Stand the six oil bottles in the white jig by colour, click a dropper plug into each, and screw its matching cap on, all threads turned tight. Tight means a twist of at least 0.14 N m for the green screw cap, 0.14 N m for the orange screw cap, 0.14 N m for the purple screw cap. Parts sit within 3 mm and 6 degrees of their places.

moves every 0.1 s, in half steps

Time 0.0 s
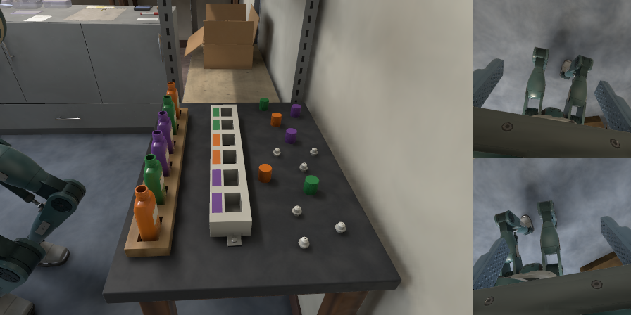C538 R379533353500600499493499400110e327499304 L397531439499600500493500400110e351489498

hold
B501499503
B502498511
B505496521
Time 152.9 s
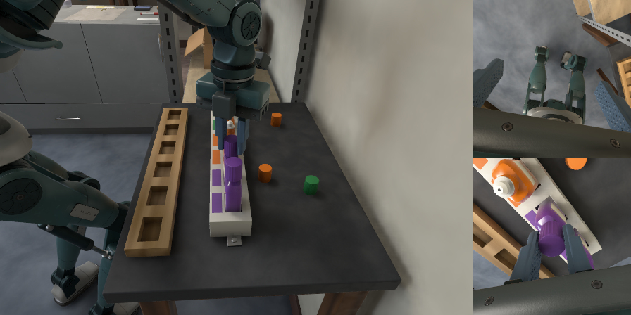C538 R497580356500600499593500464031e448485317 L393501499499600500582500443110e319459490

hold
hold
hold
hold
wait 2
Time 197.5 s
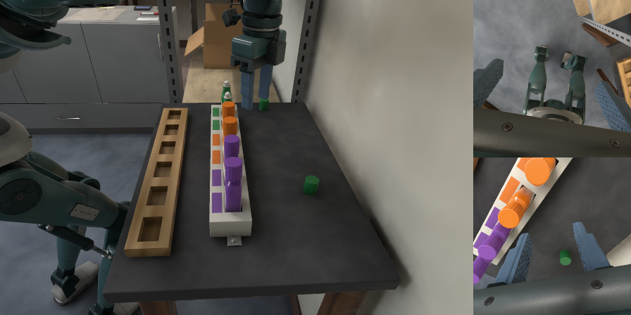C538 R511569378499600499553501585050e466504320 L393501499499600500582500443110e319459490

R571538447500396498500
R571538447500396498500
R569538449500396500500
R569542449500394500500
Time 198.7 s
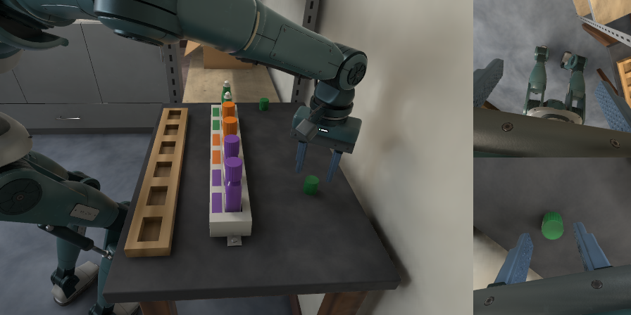C538 R539596358499600499410500544050e476514329 L393501499499600500582500443110e319459490

hold
R500510502
R500530502
R500540500
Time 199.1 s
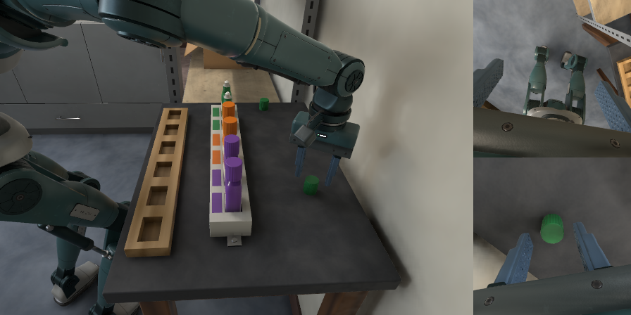C538 R539600358499600499410500544050e476515329 L393501499499600500582500443110e320459490

R500538500
R500526500500500500486
R500514500
R500506500
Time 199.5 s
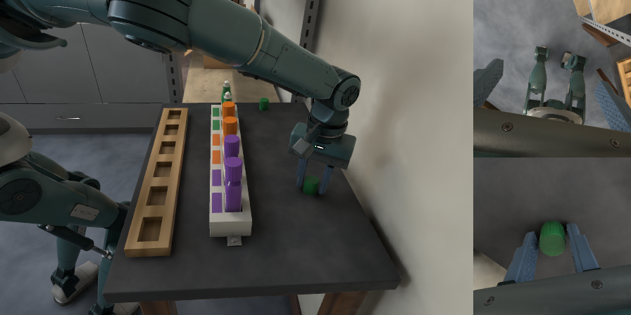C538 R539605358499600499410500544036e478516331 L393501499499600500582500443110e320459490

hold
hold
R500500500500500500482
hold
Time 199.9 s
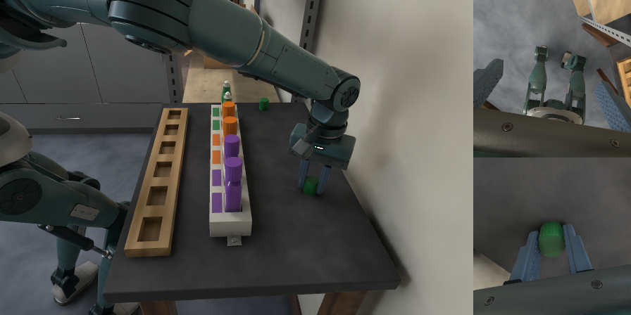C538 R539605358499600499410500544027e478517331 L393501499499600500582500443110e320459490

hold
hold
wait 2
R498468502500474500500
R495434507500446500500e480488477
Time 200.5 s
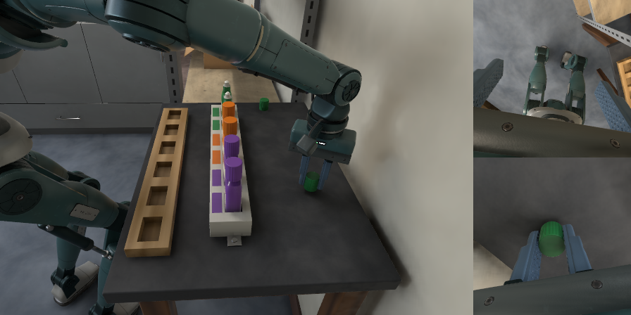C538 R539601358500600498405500532026e477516330 L393501499499600500582500443110e319459490

R483412519500418500500e476482473
R470410533500398502500e476478477
R457420549500386502500e479480481
R444434561500386502500e484490484
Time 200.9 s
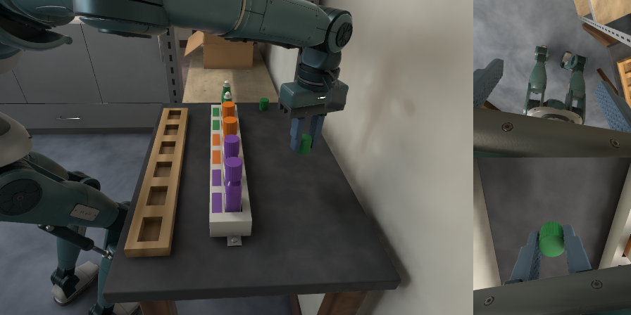C538 R531582367500600499410499457026e472511325 L393501499499600499582500443110e320459490

R435448570500384500500
R432462575500384500500
R431468579500386502500
R429472579500386502500
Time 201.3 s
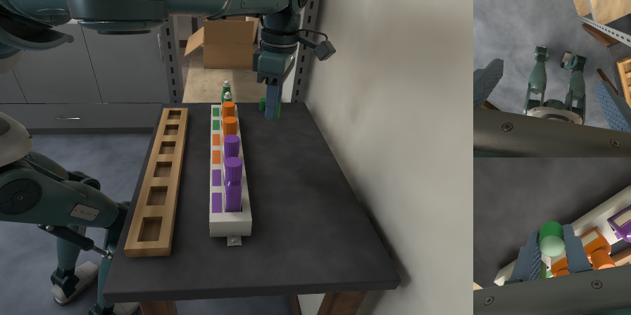C538 R516574383501600498475499403026e471511324 L393501499499600500582500443110e320459490

R428474577500384502500
R430474577500386502500
R429472579500384502500
R434476574500392502500
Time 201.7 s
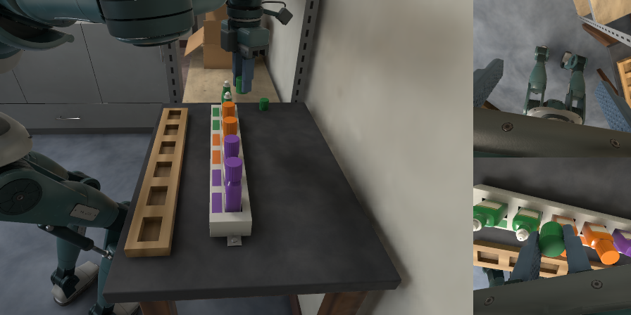C538 R503568398501600499549498413026e476514328 L393501499499600500582500443110e320459490

R448494558500418502500
R465512537500450500500
R484512516500478500500
R495506505
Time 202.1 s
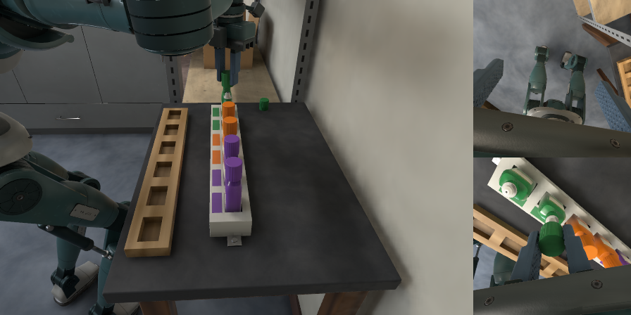C538 R495569407501600498582498442026e480518334 L393501499499600500582500443110e320459490

hold
R500500500
R502502500
R502516500
R502530500
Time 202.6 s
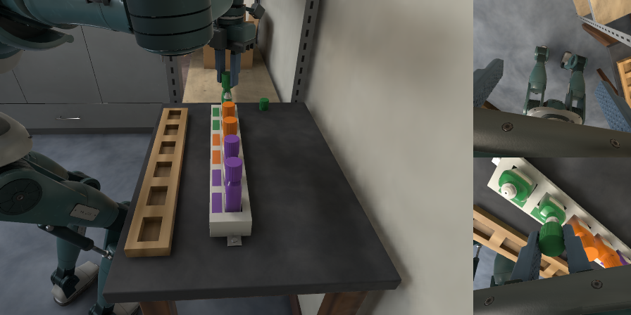C538 R495570407501600499581499442026e480518334 L393501499499600500582500443110e320459490

R502532500
R502526500
R500522498
R498520498
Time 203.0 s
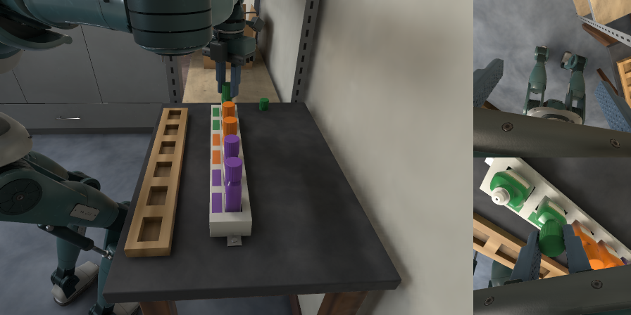C538 R495576407501600498581499442026e480518334 L393501499499600500582500443110e320459490

R500514500
R500510500
hold
R500502500
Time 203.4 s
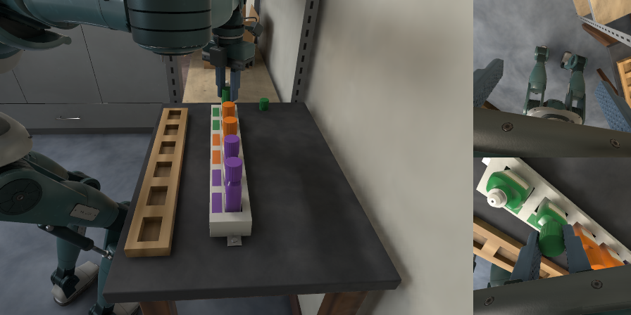C538 R495579407501600499581498442026e480518334 L393501499499600500582500443110e320459490

hold
hold
R500502500500546500500
R500500498500592500500
R500500498500610500500
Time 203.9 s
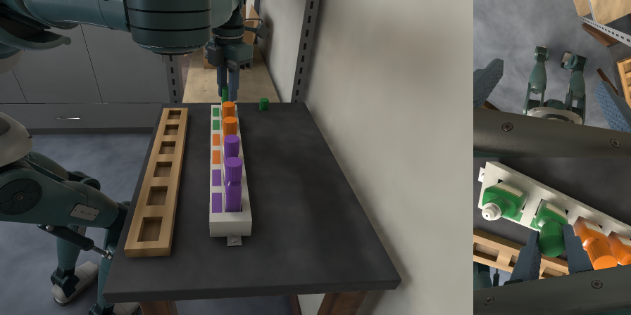C538 R495579407501600499565499424026e480518334 L393501499499600500582500443110e320459490

R500500498500610500500
R500500498500612500500
R500500498500612500500
R500500498498610500500
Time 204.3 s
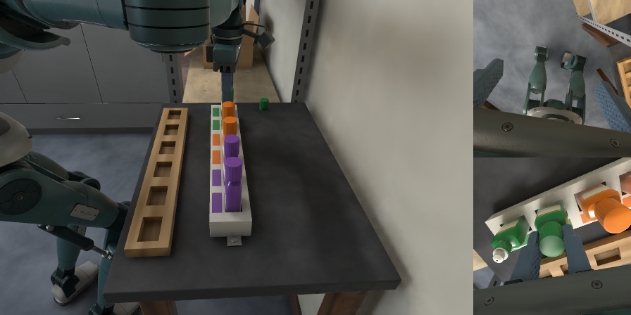C538 R495579407501600500489500401026e480517333 L393501499499600499582500443110e320459490

R500500498498612500500
R500500498498610500500
R500500498498612500500e502508500
R498500498498612500500
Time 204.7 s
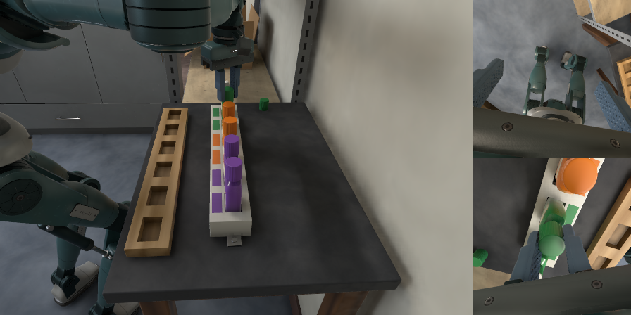C538 R495579407501600499413500451026e480518334 L393502499499600499582500443110e320459490

R498500498498610500500
R498500498498610500500
R498500498500610502500
R498500500500610502500
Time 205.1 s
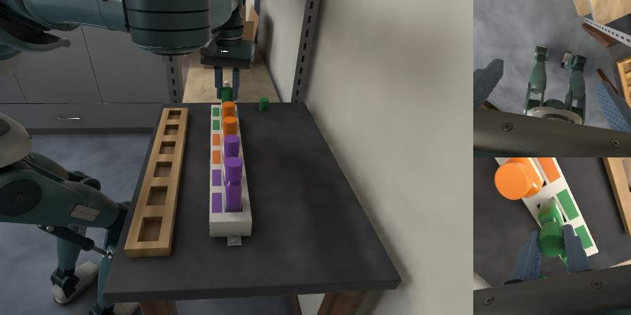C538 R495579407501600499402501522026e480518333 L393501499499600499582500443110e320460489

R498500500498606502500
R498500500498582502500
R498500500498552500512
R498500500500526500500
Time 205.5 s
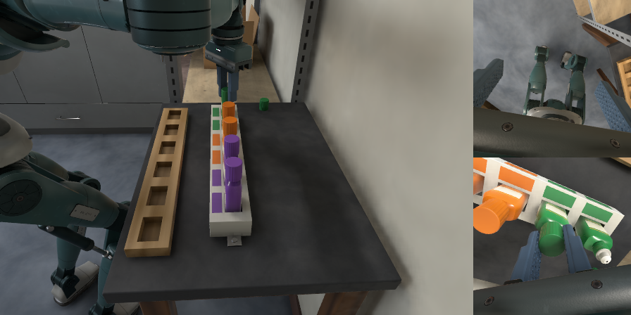C538 R495579407501600499438501579026e480518334 L393501499499600500582500443110e320460489

R498500500500510502500
hold
R502500500500492500500
R502500500500454500500
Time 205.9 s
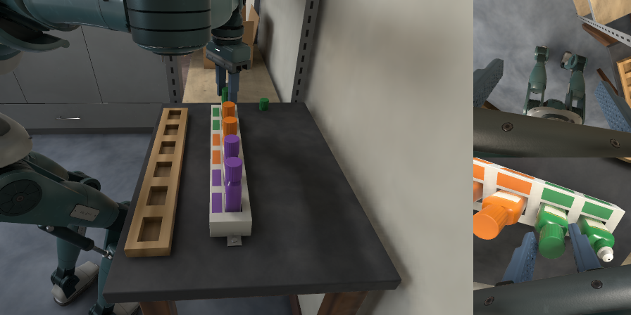C538 R495579407501600499443501582038e480518334 L393501499499600500582500443110e320460489

R502500500500414500500
R502500500500396500500
R500500500500392500500
R500500500500394500500
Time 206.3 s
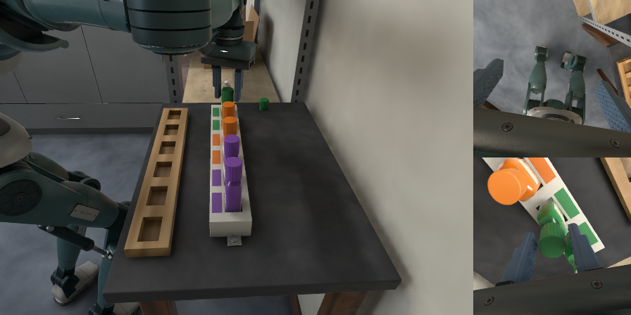C538 R495579407501600499403501525038e480518334 L393501499499600500582500443110e320460489

R500500500500392500500
R500500500500394500500
R500500500500392500500
R500500500500392500500
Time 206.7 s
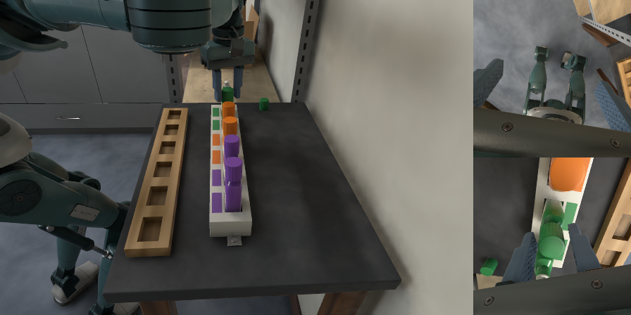C538 R495579407501600499410500456038e480518334 L393501499499600500582500443110e320460489

R500500500500394500500
R500500500500394500500
R500500500500392500500
R500500500500392500500e500508500 Le500498500
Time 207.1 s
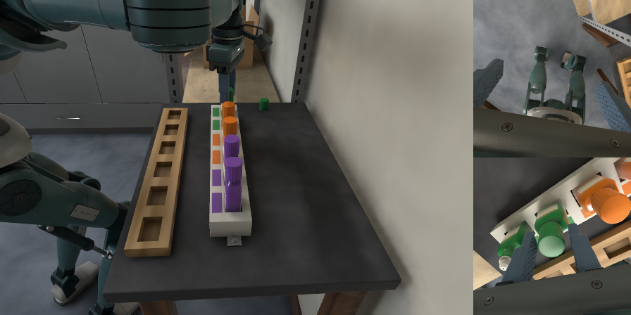C538 R495579407501600499471499404038e480517334 L393501499499600500582500443110e320460489

R500500500500394500500
R500498502500394500500
R500502498498392500500
R500500500500394500500
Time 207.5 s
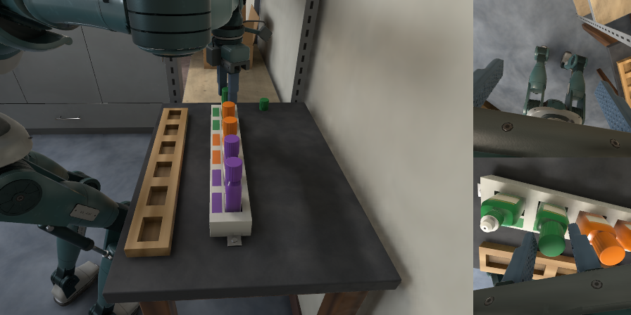C538 R495579407501600499558498418038e480518334 L393501499499600500582500443110e320459489

R500500500500398500500
R500500500500420500500
R500500500500448500500
R500500500500472500500
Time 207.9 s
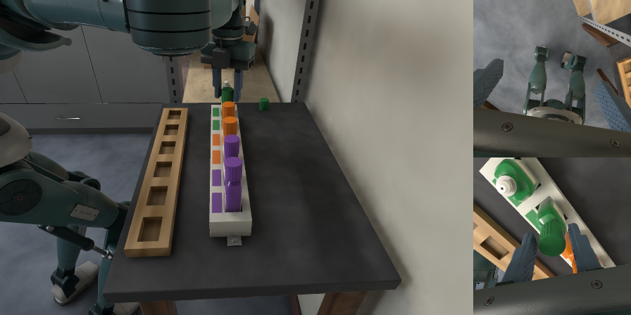C538 R495579407501600499594499465038e480518334 L393501499499600500582500443110e320459489

hold
hold
R500500500500500500480
hold
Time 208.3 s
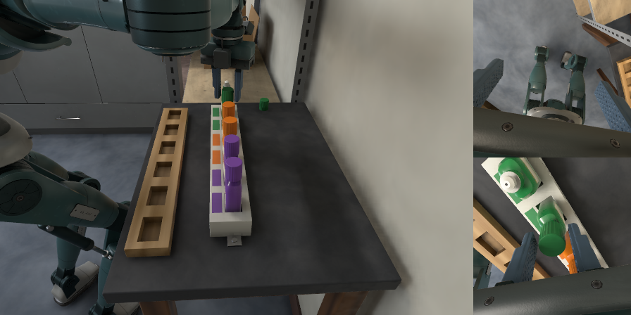C538 R495579407501600499595499469038e480518334 L393501499499600500582500443110e320459489

hold
hold
hold
hold
R500500500500544500500
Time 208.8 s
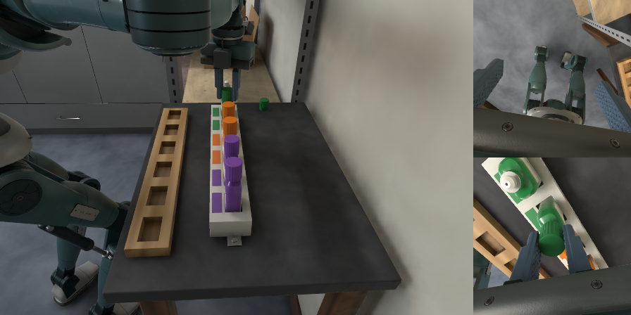C538 R495579407501600499595499469027e480518334 L393501499499600500582500443110e320459489

R500500500500586500500
R500500500500600500500
R500500500500602500500
R500500500500602500500
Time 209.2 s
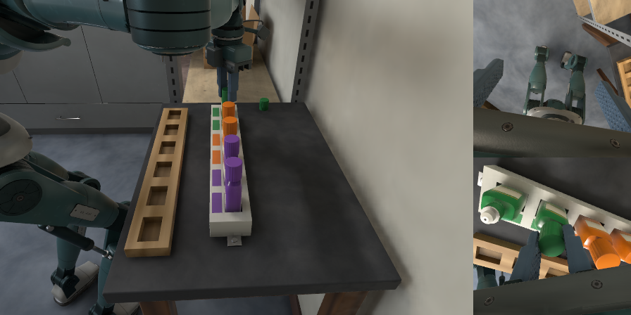C538 R495579407501600499561499421027e480518334 L393501499499600500582500443110e320459489

R500500500500602500500
R500500500500602500500
R500500500500602500500
R500500500500602500500
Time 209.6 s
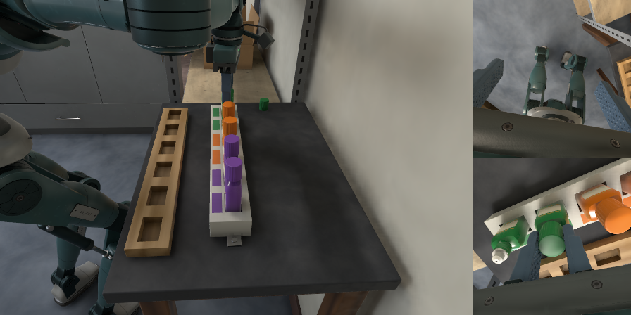C538 R495579407501600499480499402027e480518334 L393501499499600500582500443110e320459489

R500500498500602500500
R500500498500602500500
R500500498500602500500
R500500498498602500500
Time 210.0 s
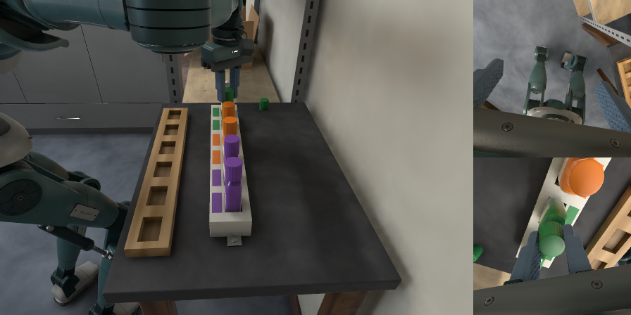C538 R495579407501600499417500444027e480517334 L393501499499600499582500443110e320459489

R500500498498602500500
R500500498498600500500
R500500498500602500500
R500500498500602500500
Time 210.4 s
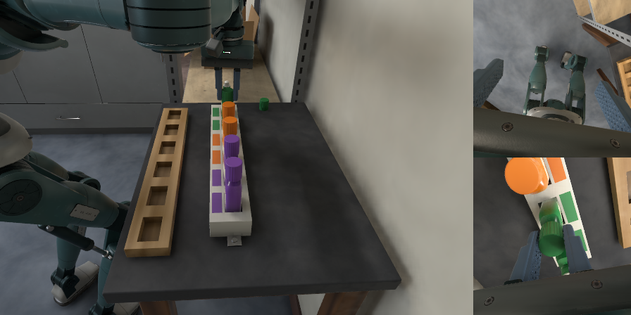C538 R495579407501600499401501517027e480517334 L393501499499600499582500443110e320459489

R500500498498598500500
R500500500498578500500
R500500498498552500511e502510502 Le500498500
R498500498500526500500
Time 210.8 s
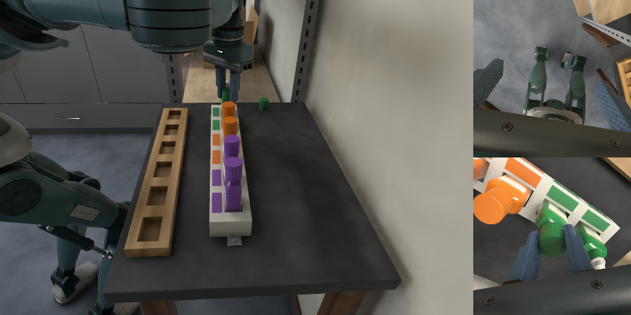C538 R495580407501600499425501566028e480518334 L393501499499600499582500443110e320459489

R500500502500508500500
hold
R500500500500492500500
R500500500500456500500
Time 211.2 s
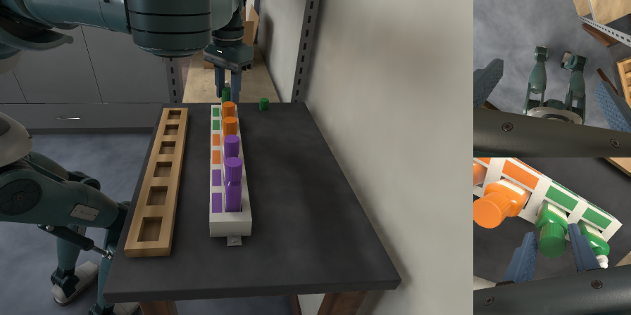C538 R495580407501600499428502570038e480518334 L393502499499600499582500443110e320459489

R500500500500420500500
R500500500500402500500
R500500500500400500500
R500500500500400500500
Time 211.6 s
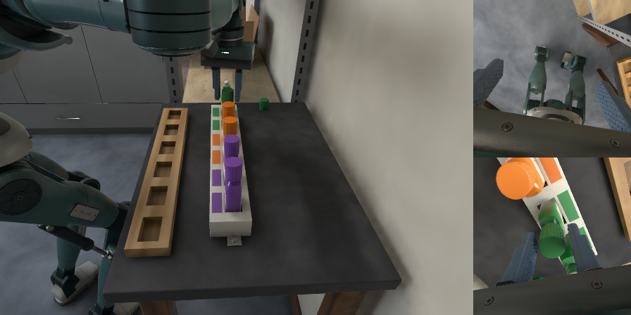C538 R495580407501600499400501510038e480518334 L393501499499600500582500443110e320459489

R500500500500398500500
R500500500500398500500
R500500500500398500500
R500500500500398500500
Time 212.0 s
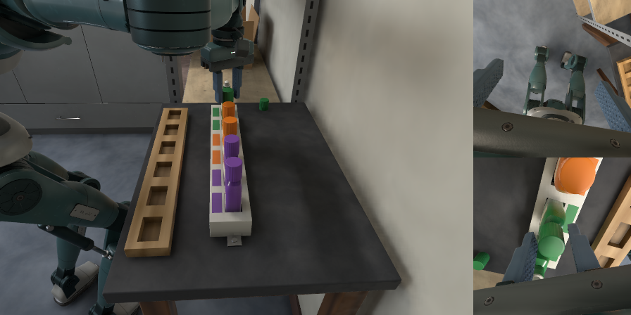C538 R495580407501600499422500437038e480518334 L393501499499600500582500443110e320459489

R500500500500400500500
R500500500500398500500
R500500500498398500500
R500500500498398500500
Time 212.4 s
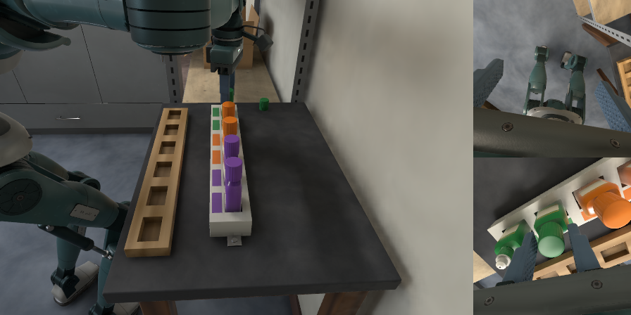C538 R495580407501600499477499403038e480518334 L393501499499600500582500443110e320459489

R500500500500398500500
R500500500500398500500
R500500500500398500500
R500500500500398500500
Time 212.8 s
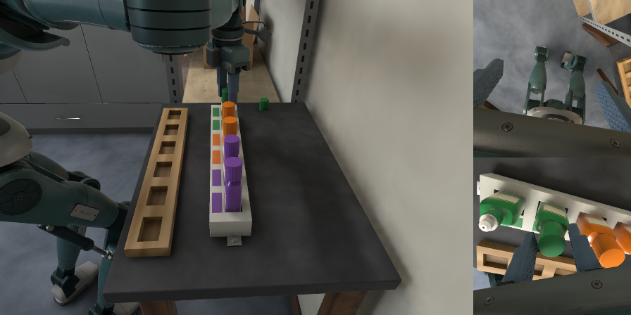C538 R495580407501600499559499420038e480518334 L393501499499600500582500443110e320459489

R500500500500402500500
R500500500500422500500
R500500500500448500500
R500500500500474500500
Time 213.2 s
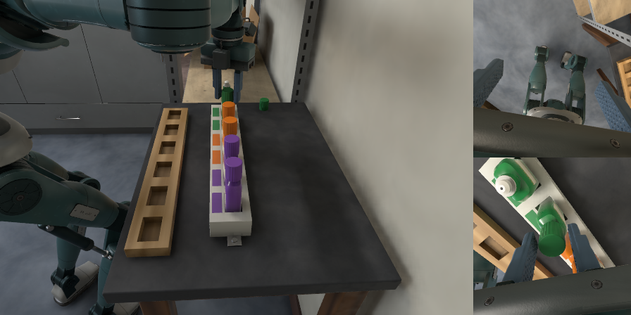C538 R495580407501600499594499466038e480517334 L393501499499600500582500443110e320459489

hold
hold
R500500500500500500480
hold
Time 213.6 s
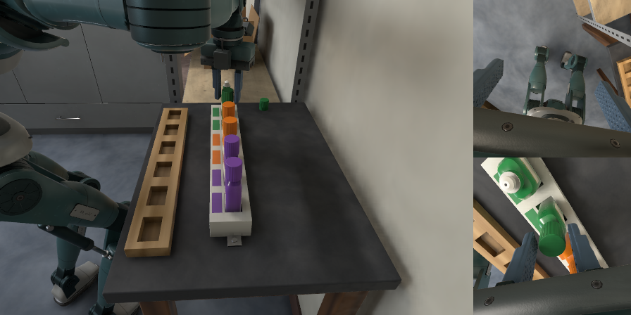C538 R495580407501600499595499469036e480517334 L393501499499600500582500443110e320459489

hold
hold
hold
hold
R500500500500546500500
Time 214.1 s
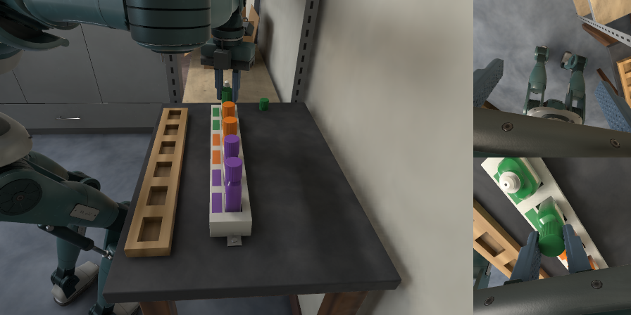C538 R495580407501600499595499469027e480517334 L393501499499600500582500443110e320459489

R500500500500592500500
R500500500500608500500
R500500500500608500500
R500500500500608500500
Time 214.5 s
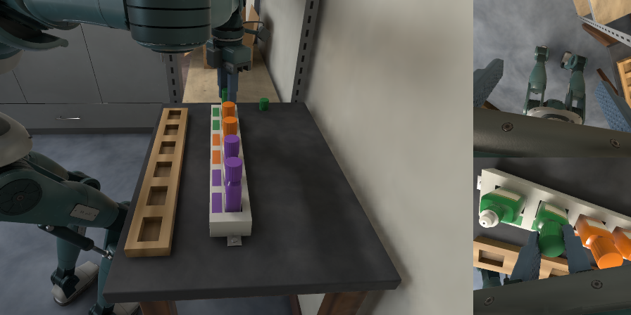C538 R495580407501600499557499418027e480517334 L393501499499600500582500443110e320459489

R500500500500608500500
R500500500500610500500
R500500500500608500500
R500500498500608500500
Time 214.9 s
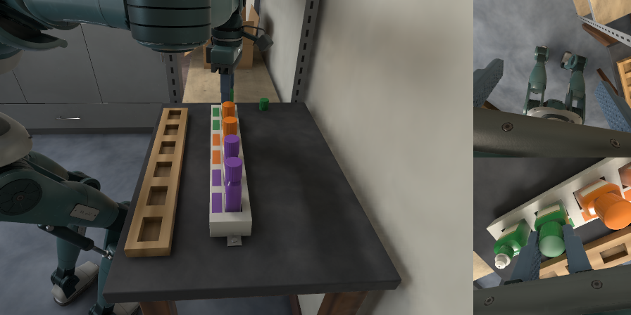C538 R495580407501600499470499405027e480517334 L393501499499600500582500443110e320459489

R500500498500610500500
R500500498500608500500
R500500498498610500500
R500500498498608502500
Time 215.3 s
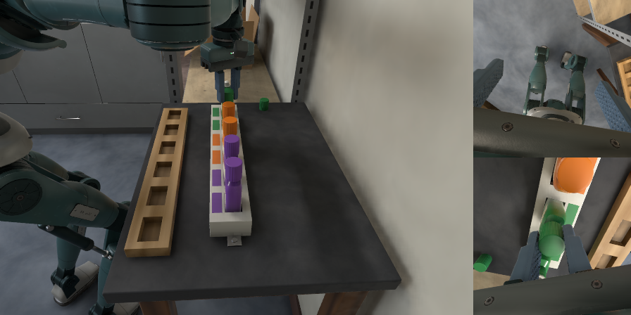C538 R495580407501600499414501448027e480517334 L393501499499600499582500443110e320459489

R500500498500608500500
R500500498498608500500
R500500498498608500500
R500500498498610500500
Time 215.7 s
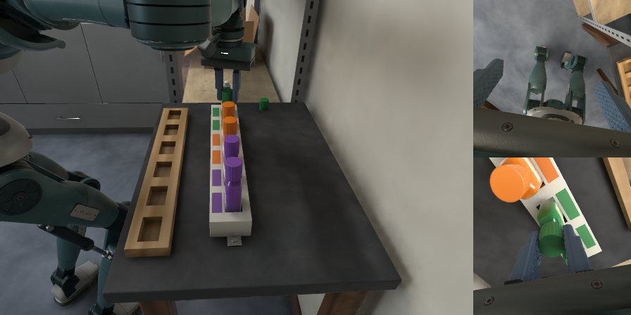C538 R495580407501600499407501537027e480517334 L393501499499600499582500443110e320459489

R498500498500608500500
R498500498500610500500
R500500500498608502500
R500500500498608502500
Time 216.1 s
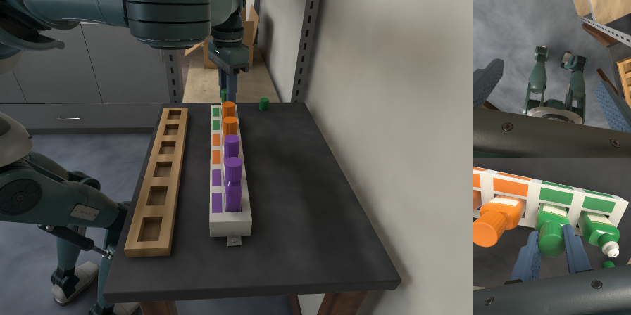C538 R495580407501600499464501593027e480516334 L393501499499600500582500443110e320459489

R498500500500608500500e502506500
R498500498500608500500
R500500500500608502500
R500500500500610502500
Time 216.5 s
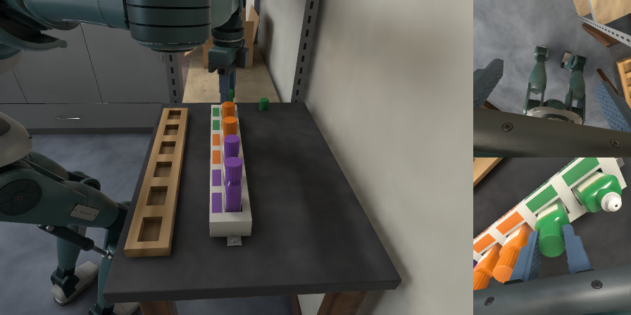C538 R495580407501600499544500590027e480517334 L393501499499600499582500443110e320459489

R498500500500608500500
R498500500500610500500
R500500500500604502500
R500500500500580500500
